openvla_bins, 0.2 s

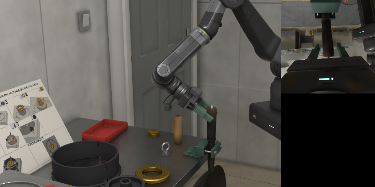R 253 78 1586, 78 61 -14, 38 -28 88, 59. Base. Camera 688, -3 -96 -28

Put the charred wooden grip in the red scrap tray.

128 128 128 128 128 128 44 128 128 128
